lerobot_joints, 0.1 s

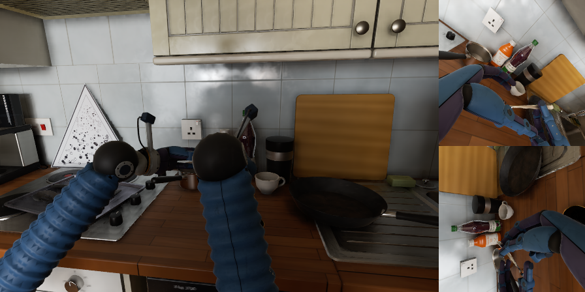R joints 37 3 -15 119 -8 -88 149, 813 -130 1145, 92 39 6, 30 -61 -73, 0, tips 16 35 144, 24 49 142, 6 48 142, -9 36 58. L joints 45 13 -31 107 27 -59 106, 817 -82 1122, 30 -94 -15, -92 -33 22, 91, tips 15 12 144, 24 -94 142, 7 -94 142, -9 -31 71. Torso joints 366. Camera 219 -199 1321, 95 15 -27, 15 -99 -2
{"right_j1.pos": 37.0, "right_j2.pos": 2.9, "right_j3.pos": -15.0, "right_j4.pos": 119.0, "right_j5.pos": -8.5, "right_j6.pos": -88.3, "right_j7.pos": 148.5, "right_grip.pos": 0, "right_thumb_x.pos": 15.6, "right_thumb_y.pos": 34.6, "right_thumb_z.pos": 144.3, "right_index_x.pos": 23.7, "right_index_y.pos": 48.7, "right_index_z.pos": 142.3, "right_middle_x.pos": 6.2, "right_middle_y.pos": 47.8, "right_middle_z.pos": 141.8, "right_ring_x.pos": -8.8, "right_ring_y.pos": 36.0, "right_ring_z.pos": 57.9, "left_j1.pos": 45.5, "left_j2.pos": 12.9, "left_j3.pos": -31.1, "left_j4.pos": 106.6, "left_j5.pos": 27.3, "left_j6.pos": -59.0, "left_j7.pos": 106.5, "left_grip.pos": 78, "left_thumb_x.pos": 14.6, "left_thumb_y.pos": 11.9, "left_thumb_z.pos": 143.9, "left_index_x.pos": 23.9, "left_index_y.pos": -93.8, "left_index_z.pos": 142.3, "left_middle_x.pos": 6.5, "left_middle_y.pos": -93.6, "left_middle_z.pos": 141.9, "left_ring_x.pos": -8.8, "left_ring_y.pos": -31.2, "left_ring_z.pos": 70.6, "t1.pos": 366.5}

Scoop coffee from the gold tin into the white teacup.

{"right_j1.pos": 36.9, "right_j2.pos": 3.4, "right_j3.pos": -15.2, "right_j4.pos": 119.4, "right_j5.pos": -8.1, "right_j6.pos": -88.6, "right_j7.pos": 148.9, "right_grip.pos": 0, "right_thumb_x.pos": 15.6, "right_thumb_y.pos": 43.6, "right_thumb_z.pos": 143.3, "right_index_x.pos": 22.7, "right_index_y.pos": 43.7, "right_index_z.pos": 140.3, "right_middle_x.pos": 5.7, "right_middle_y.pos": 41.7, "right_middle_z.pos": 138.4, "right_ring_x.pos": -8.8, "right_ring_y.pos": 36.1, "right_ring_z.pos": 57.9, "left_j1.pos": 45.5, "left_j2.pos": 14.3, "left_j3.pos": -30.3, "left_j4.pos": 107.2, "left_j5.pos": 29.5, "left_j6.pos": -59.1, "left_j7.pos": 105.7, "left_grip.pos": 78, "left_thumb_x.pos": 14.7, "left_thumb_y.pos": 12.2, "left_thumb_z.pos": 143.9, "left_index_x.pos": 23.9, "left_index_y.pos": -94.4, "left_index_z.pos": 142.3, "left_middle_x.pos": 6.5, "left_middle_y.pos": -93.8, "left_middle_z.pos": 141.9, "left_ring_x.pos": -8.8, "left_ring_y.pos": -31.0, "left_ring_z.pos": 70.5, "t1.pos": 367.6}
